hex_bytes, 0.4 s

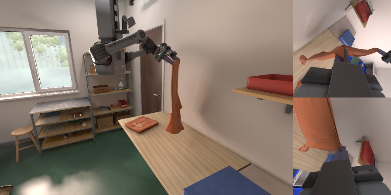R 179 37 1061, 81 57 10, 58 -79 -19, 3. L 304 37 1460, 39 53 -75, -52 -55 -65, 7. Base. Camera 1587, 0 27 96, 100 2 0

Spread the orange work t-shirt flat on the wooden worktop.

7D37E3886800800800FFF8097A9871800800800FFF800800800
